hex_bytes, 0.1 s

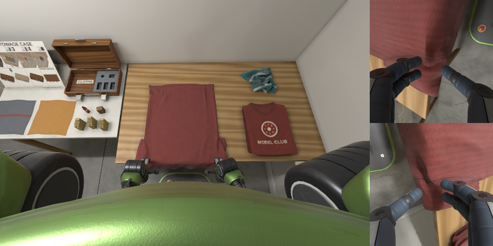R 185 982 136, -1 88 47, 0 -47 88, 29, tips 0 -24 146, 12 23 147, -12 23 146. L -215 981 134, 0 88 47, 1 47 -88, 30, tips 0 24 145, 12 -23 147, -12 -23 146. Base. Head 0 68. Camera 1021, 0 93 37, 100 0 0

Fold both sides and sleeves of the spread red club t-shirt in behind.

7FA83A79B8007FE823C4D8008008008008008008008008008087C97957FF7FE7E2C32800800800800800800800800800800800800800800
